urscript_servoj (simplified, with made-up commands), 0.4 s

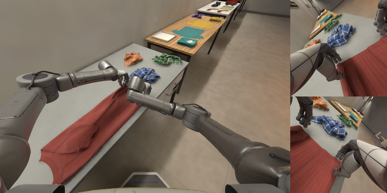R joints 50 10 -60 83 11 -99 93, 675 10 845, 0 0 -100, 88 -47 0, 41, tips 14 22 134, 25 79 136, 7 79 136, -11 80 132. L joints 67 41 -81 72 72 -34 16, 798 168 845, 0 0 -100, -81 58 0, 40, tips 14 -23 134, 25 -79 135, 6 -79 135, -11 -79 131. Torso joints 749. Base. Head 0 49. Camera 136 1 1445, 66 0 -75, 0 -100 0
right: servoj([0.8694, 0.1796, -1.0434, 1.4442, 0.1889, -1.7311, 1.6238])
right: rq_move(154)
right: set_thumb([0.014, 0.022, 0.134])
right: set_index([0.025, 0.079, 0.136])
right: set_middle([0.007, 0.079, 0.136])
right: set_ring([-0.011, 0.080, 0.132])
left: servoj([1.1699, 0.7216, -1.4201, 1.2646, 1.2557, -0.5890, 0.2875])
left: rq_move(156)
left: set_thumb([0.014, -0.023, 0.134])
left: set_index([0.025, -0.079, 0.135])
left: set_middle([0.006, -0.079, 0.135])
left: set_ring([-0.011, -0.079, 0.131])
set_torso([0.749])
set_base([0.000, 0.000, 0.0000])
set_head([-0.0014, 0.8489])

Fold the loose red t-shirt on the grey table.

right: servoj([0.8672, 0.1790, -1.0453, 1.4398, 0.1870, -1.7256, 1.6248])
right: set_ring([-0.011, 0.079, 0.131])
left: servoj([1.1667, 0.7150, -1.4204, 1.2575, 1.2522, -0.5861, 0.2873])
left: rq_move(157)
left: set_thumb([0.014, -0.022, 0.134])
set_base([0.000, 0.000, -0.0004])
set_head([-0.0002, 0.8489])
